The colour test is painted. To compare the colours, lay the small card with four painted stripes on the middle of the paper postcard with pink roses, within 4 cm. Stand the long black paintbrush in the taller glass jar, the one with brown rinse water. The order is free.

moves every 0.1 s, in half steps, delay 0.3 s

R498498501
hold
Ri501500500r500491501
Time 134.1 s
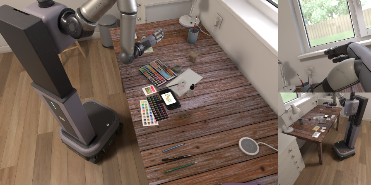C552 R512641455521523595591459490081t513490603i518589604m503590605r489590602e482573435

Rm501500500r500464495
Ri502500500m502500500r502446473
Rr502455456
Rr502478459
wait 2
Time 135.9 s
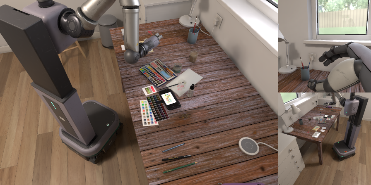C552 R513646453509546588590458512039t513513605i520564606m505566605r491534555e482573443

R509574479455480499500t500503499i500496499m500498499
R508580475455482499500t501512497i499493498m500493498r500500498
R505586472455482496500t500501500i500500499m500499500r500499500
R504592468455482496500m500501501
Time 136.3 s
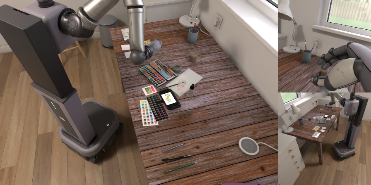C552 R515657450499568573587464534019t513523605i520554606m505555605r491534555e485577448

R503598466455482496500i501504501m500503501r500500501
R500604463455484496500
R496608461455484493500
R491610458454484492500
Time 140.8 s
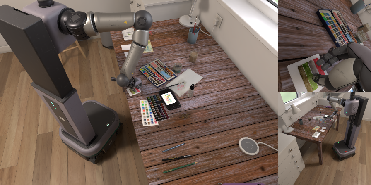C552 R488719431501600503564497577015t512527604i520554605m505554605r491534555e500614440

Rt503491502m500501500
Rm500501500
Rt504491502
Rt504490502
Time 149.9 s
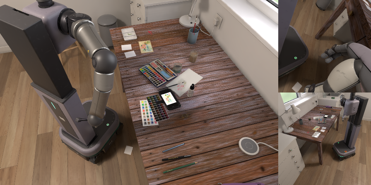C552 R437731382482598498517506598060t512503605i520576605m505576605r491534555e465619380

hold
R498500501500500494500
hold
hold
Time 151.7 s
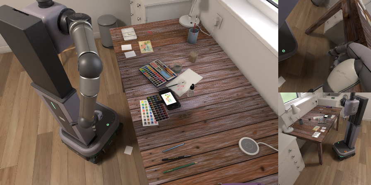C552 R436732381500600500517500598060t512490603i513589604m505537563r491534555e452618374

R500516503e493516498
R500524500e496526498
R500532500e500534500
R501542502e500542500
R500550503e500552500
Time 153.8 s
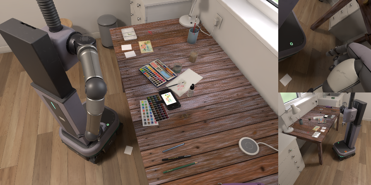C552 R436765381500600500517500598061t512489603i513589604m505536563r491534555e451650374

R498542501e500544500
R500542500e500544500
R500542500e500544500
R501542502e500544500
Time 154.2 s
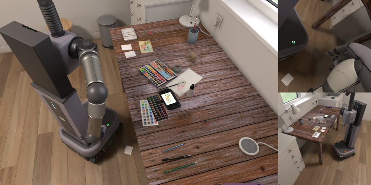C552 R436771381500600500517500598061t512489603i513589604m505536563r491534555e451657374

R500542503e500544500
R500542503e500544500
R498542501e500544500
R498542501e500544500
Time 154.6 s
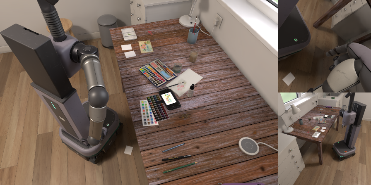C552 R436778381500600500517500598061t512489603i513589604m505536563r491534555e451664374

R498542501e500544500
R501540502e502544499
R501544502e500546500
R501548502e500548500
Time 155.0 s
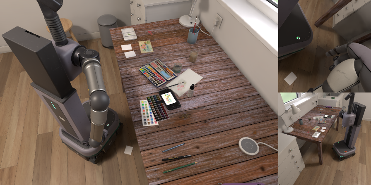C552 R436786381500600500517500598061t512489603i513589604m505536563r491534555e451671374

R498550501e500552500
R498550501e500552500
R498550501e500552500
R498548501e500550500
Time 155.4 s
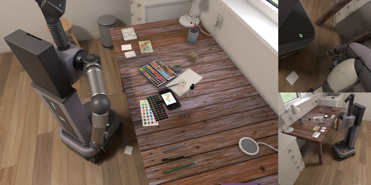C552 R436793381500600500517500598061t512489603i513589604m505536563r491534555e451678374

R500548500e500550500
R500548500e500548500
R501546502e503550500
R500546503e503548500
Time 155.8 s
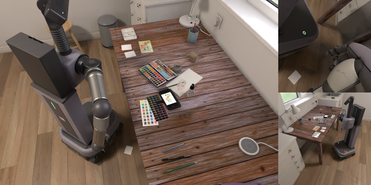C552 R436801381500600500517500598061t512489603i513589604m505536563r491534555e451687374

R500546503e503550500
R498548501e500550500
R500548500e500550500
R500546500e500548500
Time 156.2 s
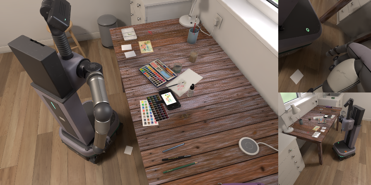C552 R436809381500600500517500598061t512489603i513589604m505536563r491534555e451694374

R501544502e500546500
R500542503e500544500
R500542503e500544500
R498542501e500542500
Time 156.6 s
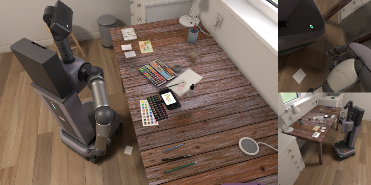C552 R436817381500600500517500598061t512489603i513589604m505536563r491534555e451702374

R500542500e500544500
R500542500e500544500
R500538500e503542500
R500534500e503536500
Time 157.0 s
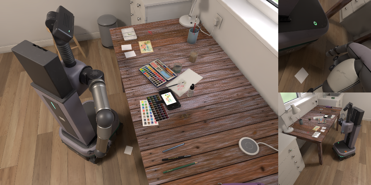C552 R436823381500600500517500598061t512489603i513589604m505536563r491534555e451709374

R498526501e503528503
Re501518502
R501508502
hold
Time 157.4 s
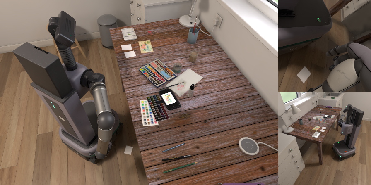C552 R436829381500600500517500598061t512489603i513589604m505536563r491534555e452716374

hold
R498500501
hold
hold
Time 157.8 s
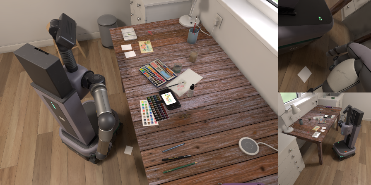C552 R436831381500600500517500598061t512489603i513589604m505536563r491534555e452718374

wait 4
R501502502e497502500
R501508502e500510500
R500518500e500520500
R500530500e501532502
R500544500e500546500
R500558503e500558500
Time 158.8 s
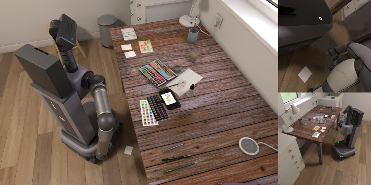C552 R436832381500600500517500598061t512489603i513589604m505536563r491534555e452718374

R498568501e499568498
R498566501e497566500
R500560500e499562498
R500554500e500556500
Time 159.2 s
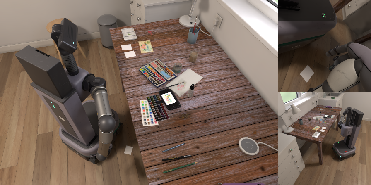C552 R436838381500600500517500598061t512489603i513589604m505536563r491534555e452725374

R500550500e500552500
R500548500e500550500
R500548500e500550500
R500548500e500550500
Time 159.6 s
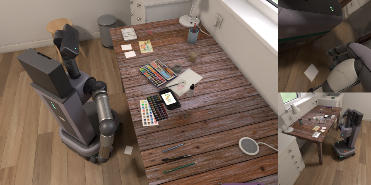C552 R436848381500600500517500598061t512489603i513589604m505536563r491534555e451735374

R500546500e500548500
R500546503e500548500
R500544503e500544500
R498544501e500546500
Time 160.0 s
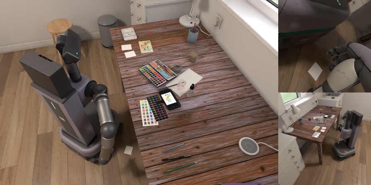C552 R436857381500600500517500598061t512489603i513589604m505536563r491534555e451743374

R500544500e500546500
R500542500e502546499
R500542500e501544502
R500542500e500544500
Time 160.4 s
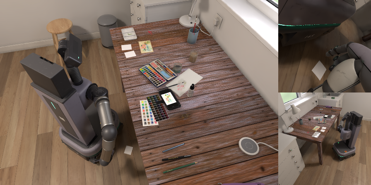C552 R436864381500600500517500598061t512489603i513589604m505536563r491534555e451750374

R500542500e500544500
R500544500e500544500
R500546500e500546500
R500548500e500548500
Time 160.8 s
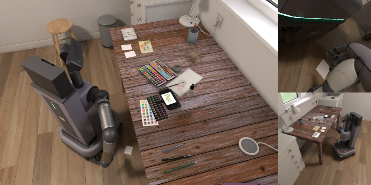C552 R436871381500600500517500598061t512489603i513589604m505536563r491534555e451757374

R501546502e500548500
R500544500e500546500
R500536500e503540500
R500526500e506530500
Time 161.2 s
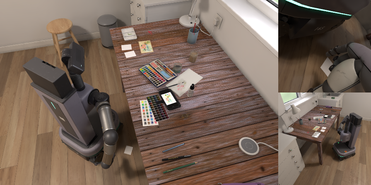C552 R436878381500600500517500598061t512489603i513589604m505536563r491534555e451765374

hold
hold
hold
hold
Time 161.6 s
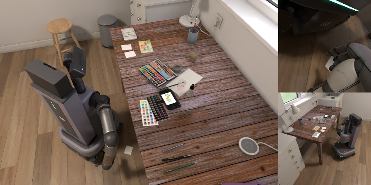C552 R436885381500600500517500598061t512489603i513589604m505536563r491534555e452771374

hold
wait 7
R503500503501494504500t500504501i500497501
R506500508503486510500t500508502i500492502
R513502512504476517500t500510503i500490503m500500498r500500499
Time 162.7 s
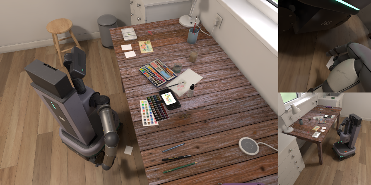C552 R436886381500600500517500598061t512489603i513589604m505536563r491534555e452772374

R520502517505470522500t500505501i500495501m500500499r500500501
R525504523504464523500t500505501i500495501m500500499r500500499
R533504530504460523500m500500498r500500498e595522556
R538504536502456521500e598520566
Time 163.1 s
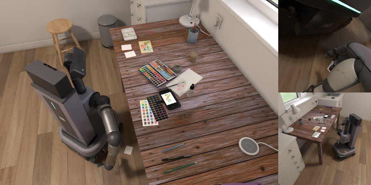C552 R437886383494600502509499600050t512497605i513581606m505536562r491534555e456773376

R542504540501454520500m500500497r500500498e597518575
R546506545499454517500r500501498e589514577
R546506548498454513500m500500498e582512585
R547508549498452510500
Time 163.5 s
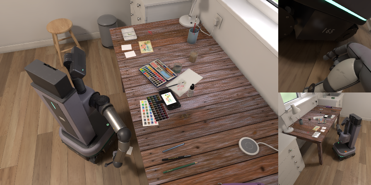C552 R442887387481598501487497599044t512500606i513577606m505537560r491534553e470776383

R548508551498452507500
R548510551498450501500e565512602
R547510549500450500500e559514607
R544512549502452496500e549514605
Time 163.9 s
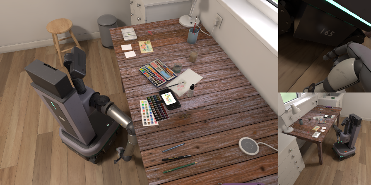C552 R449888394475597494463496593044t512500606i513577606m505537558r491535551e484778396

R540514547503452495500
R537516544506452492500e528512583
R534518540508452491500e522510578
R531520534509454489500e516512568
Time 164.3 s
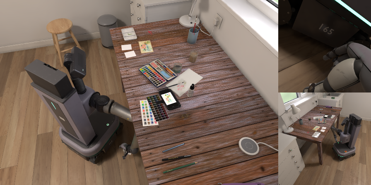C552 R457890402478597488439496579044t512500606i513577606m505537557r491535551e494780413

R527520529511454488500e511512559
R525522526512456487500e507514552
R519524523515456487500
R514526517517458486500
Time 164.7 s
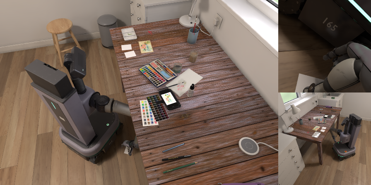C552 R462892408485598487422496563044t512500606i513577606m505537557r491535551e498782425

R512524514518460487500
R508520506515468490500e499516514
R505516503512476492500
hold
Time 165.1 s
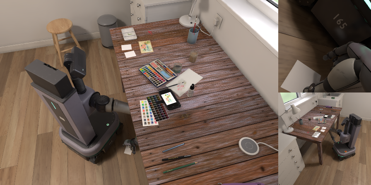C552 R466897412496600493408498539044t512500606i513577606m505537557r491535551e498784432

R501504502503492497500
hold
hold
hold
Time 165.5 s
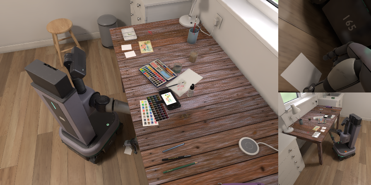C552 R467899413500600499404500528044t512500606i513577606m505537557r491535551e498786433

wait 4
R500508494
R499518490
R499528490
R499532493
